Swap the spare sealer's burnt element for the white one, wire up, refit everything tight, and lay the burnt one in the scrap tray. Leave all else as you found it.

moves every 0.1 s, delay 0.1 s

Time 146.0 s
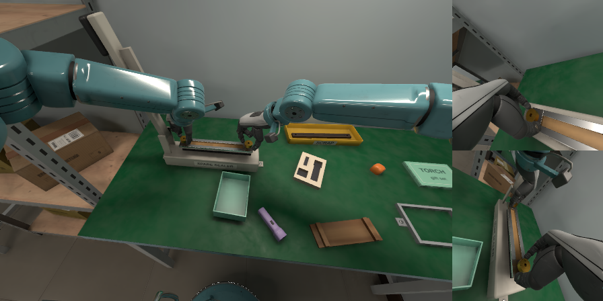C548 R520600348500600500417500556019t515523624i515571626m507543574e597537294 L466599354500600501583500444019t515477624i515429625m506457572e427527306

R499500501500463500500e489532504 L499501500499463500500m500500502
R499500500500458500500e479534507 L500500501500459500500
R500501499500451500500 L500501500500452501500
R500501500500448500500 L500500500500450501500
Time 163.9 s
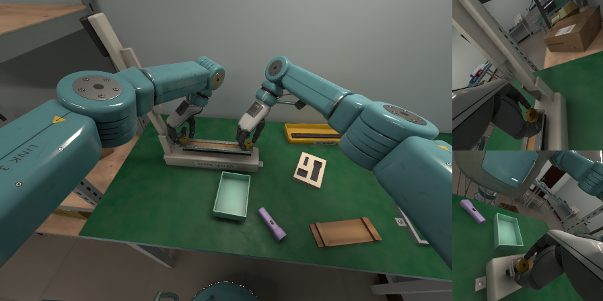C548 R520600348500600500419500442019t515523624i515571625m506543574e565548302 L466600354500600500581500559019t515477624i515429625m507457574e453540307

hold
hold
Rt500504500i500496500 Lt500496500i500503500
R500500501500501500500t500505500 L500500500501501500500t500495500
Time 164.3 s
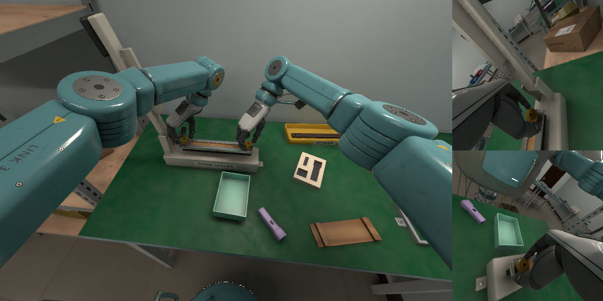C548 R520600348500600500419500442016t515525624i515569625m506543574e565548302 L466600354500600500581500558017t515475624i515430625m507457574e453540308

R500500500500503500500i500495500 L500500500501503500500i500504500
R500500500500506500500t500504500i500495500 L500500500500506500500t500496500i500504500
R500500500500511500500t500499500i500495500 L501500500499511500500t500501500
R500500500500518500500t501503499i501497499 L500500500500518500500i500504500e487488502
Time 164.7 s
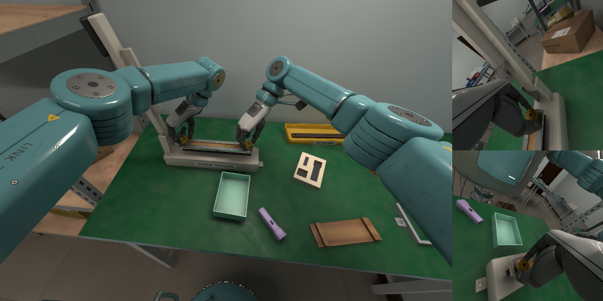C548 R520600348501600500412501452013t515527624i515566626m506543574e569549301 L466600354500600500588500548013t515473624i515433625m507457574e451538308

R501501500500532500500t502511497i502490497m500500498e546505491 L500500500500532500500t500494499i501505499m500500499
R501501500500544500500t502518495i502484495m500500497 L500500500500544500500t501486496i502512496m500500497
R501500500500549501500t502519494i502482494m500500497 L500499500500548500500t502480494i503518494
R500500500500549501500t502518495m500500497 L500499500500548500500m500500497
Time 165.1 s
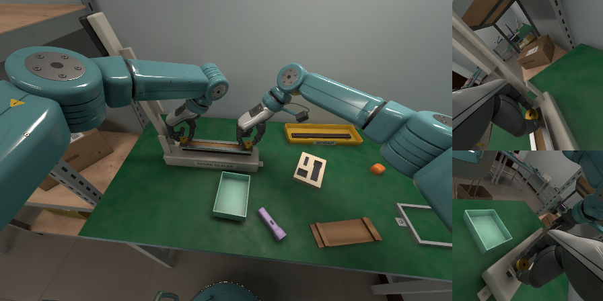C548 R520600348501600500400501503010t515529624i515565625m506543572e589550296 L466600354500600500600500496010t515471624i515435625m507457572e439530308

R500499500500547501500i503482494m500500497e530487488 L500499500500546500500m500500497e469481495
R500499500500544501500m500500497 L500499500500543500500m500500497
R500500499500542501500m500500497e510493496 L500499500500542500500m500500497
R500500500500542500500 L500499500500542499500t501481494m500500497
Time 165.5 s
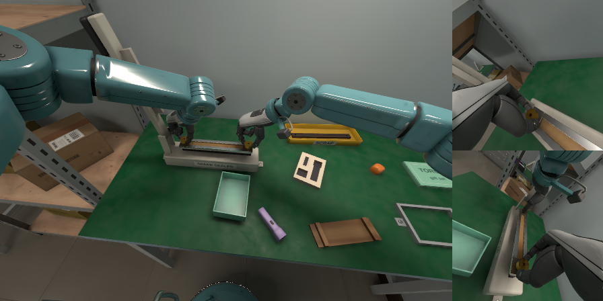C548 R520600348501600500423501563010t514529624i515565625m506544568e598546293 L466600354500600500577501436010t516471624i516436625m507456568e426524306

R500500500500544500500m500500497 L499499500500543499500e466491489
R499500500500547500500 L499499500500545500500m500500497
R499499500500550500500m500500497 L499499501500548500500
R500499500500552500500 L499500501499550500500e462498482
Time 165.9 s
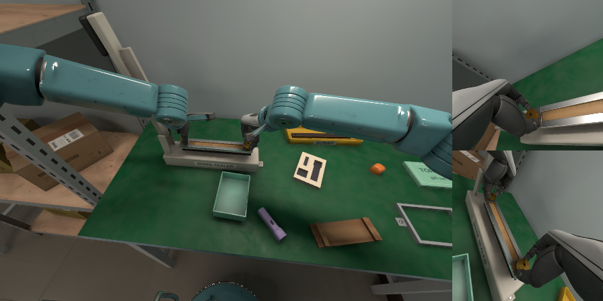C548 R520600348500600499488501599010t514529624i515565625m507544564e593547295 L466600353500600500511500401010t516471624i516436625m507456564e410521300

R499500500501551500500 L499499500499549499500m500499498e465504482
R500500500501546500500m500501499 L500499500500545499500
R500499500500541499500 L499500500500540499500
R500499500499531499500 L499499501500530500500
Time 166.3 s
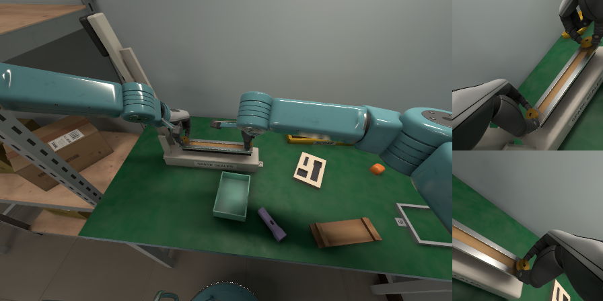C548 R520600348499600500544500590010t514529624i515564625m507544563e578550300 L466600353500600500455500411010t515470624i515435625m507455563e400523294

R500499500499517500500 L500499502500515499500
R500499500 L500499502500504499500
Re498496501
R499500500500500499500
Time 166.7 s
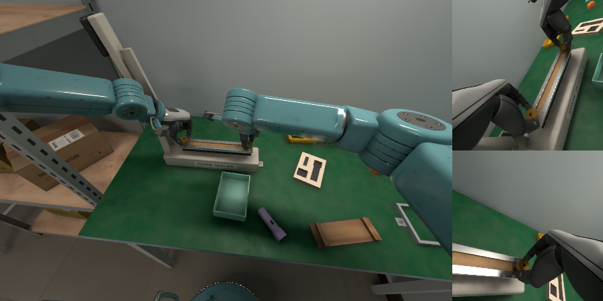C548 R520600348499600500557501582010t514529624i515564625m507545563e574550300 L466600353500600500443500418010t516471624i515435625m507455563e399523293

Rt504518494
R500499500
R500499500500499500500t502510497i501490497 Lt500490497i501510497
R500499501500498500500t500501500i500499500 L500499501499498500500t500499500i500501500e499503500
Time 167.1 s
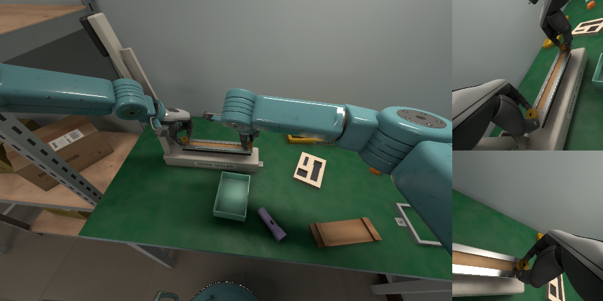C548 R520600348500600500557500582010t514529624i515565625m507545563e574550300 L466600353500600500443501418011t516471624i515435625m507455563e399523293

R500499501500496500500t499499500i500501500 L500499501499495500500t500501500i500499500e498506500
R500500500500493500500t499499500i500502500 L500500501500492500500t500501500i500498500
R500500500500486500500t500499500i500502500 L500500501500485500500t500501500i500498500
R500500500500476500500t500498500i500502500 L500500500499475500500t500502500i500497500
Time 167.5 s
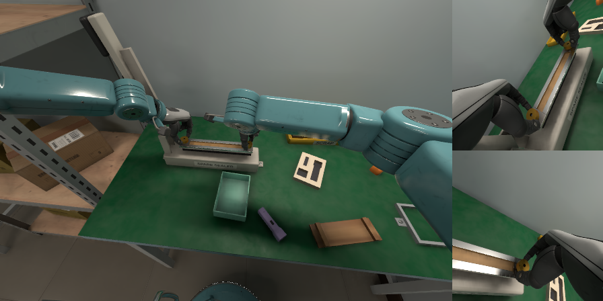C548 R520600348500600500542500591015t514526624i515567625m507545563e577549300 L466600354500600500458500409015t516474624i515433625m507455563e399525294

R501500500499465500500t500496500i500503500 L500500500499465500500t500502500
R501501500499454500500i500502500e538494489 L501500500500454500500i500499500
R500500499500447501500m500499503 L501500500500447500500t500502500i500499500m500501503
R500500499500445501500t501499500i500501500m500500506 L501500500500444501500i500499500m500501506
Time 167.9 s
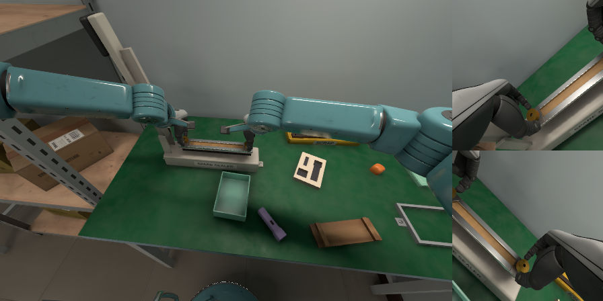C548 R520600348501600500475501597019t513523624i515569625m507544565e591547296 L466599354501600500524499403017t515476624i515431625m507456564e407526299

R500500500500447500500m500500506e524490489 L500501500500446501500e543503520
R501500500499452500500t501500500m500500506 L500501500500452501500t500501500i500499500m499500506
R501499501500457501500t501500500m500500502 L500500499500457501500m499500506e537503511
R500500501500459501500m500500502 L500500499500459500500
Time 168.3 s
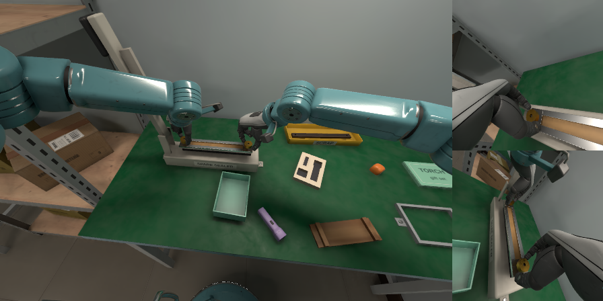C548 R520600348501600500424501565019t515523624i515571625m507544571e598545293 L466600354500600500576500435018t515477624i515429625m506457571e423528306

R500500501500459501500m500500502 L500500500500459500500e533506507
R499500500500458500500 L500501500500458500500
R499500500500453500500m500500502 L500500500500454501500
R499500499500449500500m500500502 L500500500500451500500m500500501
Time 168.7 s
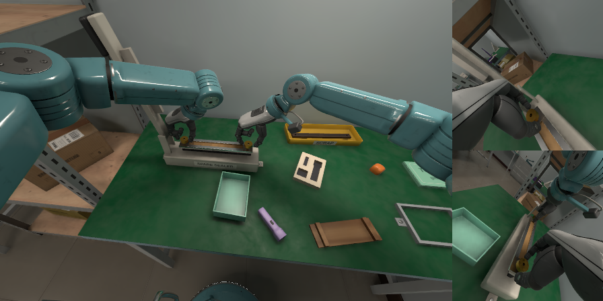C548 R520600348501600500400501509019t515523624i515571625m507544573e590549296 L466599354500600500600500493019t515477624i515429625m506457573e437533308

R499500500500450500500 L500501500500452500500
R500501500500454500500 L500501500500455500500
R500500500500463500500 L500500500500464500500
R500499500500480499500 L499500500500480500500
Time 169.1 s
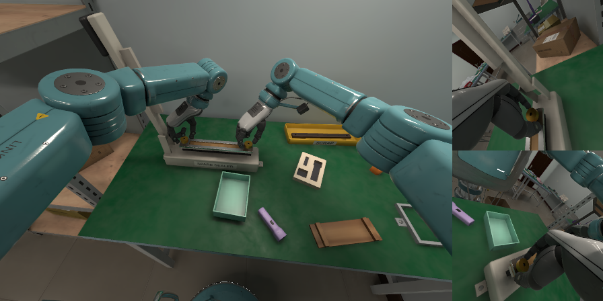C548 R519600348499600499418499443019t515523624i515571625m507544574e568549301 L466600353500600500582500557019t515477624i515429625m506457574e450540308

hold
R501500500501499499500
hold
hold
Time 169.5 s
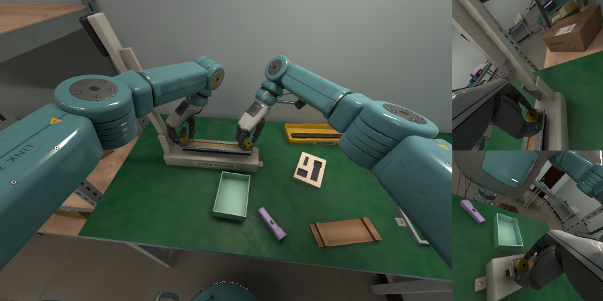C548 R520600348500600500419500441019t515523624i515571625m507544574e565548302 L466600353500600500581500559019t515477624i515429625m506457574e452541308

Rt500504500i500496500 L499500501500501501500t500496500i500504500
R501501501500502499500i500495500 Lt500495500
R501501501500503500500t500504500i500495500 L500500500500503500500i500504500
R500500500500506500500t500504500i500495500 L500500500500506500500t500496500i500504500
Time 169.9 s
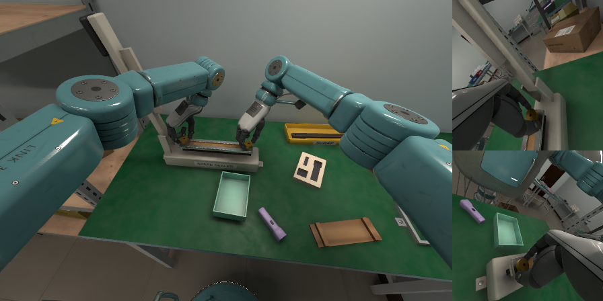C548 R520600348500600500418500443014t515527624i515567626m507544574e566548302 L466600354500600500582500557013t515473624i516432625m506457574e452541308

R500500500500511500500i500500499 L500500500500511500500t500501500i500504500e491492501
R501500500500518500500i500496499 L500500500500518500500i500504500
R501500500500531500500t501509498i502489497m500500498e544504491 L500500501500531500500t500495499i500504499
R500500500500544500500t502515495i503482495m500500497 L500500501500543500500t500487497i501511497m500500497
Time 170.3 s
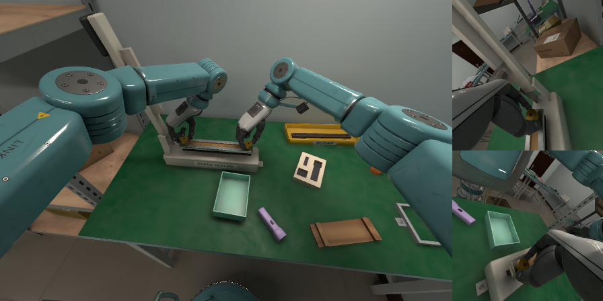C548 R520600348501600500403501476011t515528624i515565625m507544573e578550300 L466600354499600500597500524012t516472624i515435625m506457574e446537308

R501500500500549500500t502518494i503481494m500500497 L500499500500549499500t501480494i502517494
R501500500500549501500t502518494i503481494m500500497 L500499499500549500500t501481494i503518494m500500497e465481497
R500500500501546501500m500500497 L500499499500545500500t501480494i503518494m500500497
R500500499501543501500m500500497 L500499499500542500500m500500497
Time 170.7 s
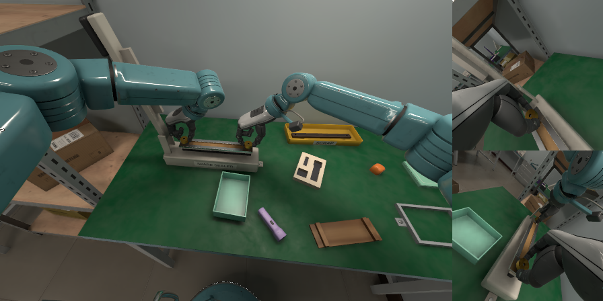C548 R520600348501600500410501544010t515529624i516565625m507544569e595548294 L466600354500600501590500456009t517471624i515436625m506457570e431530307

R500500499500541501500m500500497 L499499499499541500500m500500497e469489493
R500500499500542500500 L499499500499541500500t500481494m500500497
R500500500500543500500t504517495m500500497 L499499500500542500500e466492489
R499500500500546500500 L498499500500545499500t499481494m500500497
